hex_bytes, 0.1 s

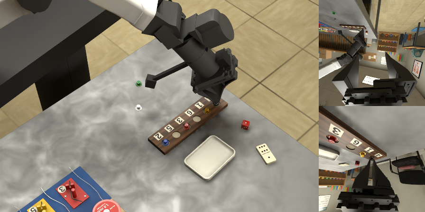R 118 923 775, 59 80 -6, 11 -1 99, 8. L 47 783 1068, 44 39 -81, 81 22 54, 75. Camera 952, -1 78 63, 100 1 0

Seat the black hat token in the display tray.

800800800800800800F34800800800800800800000
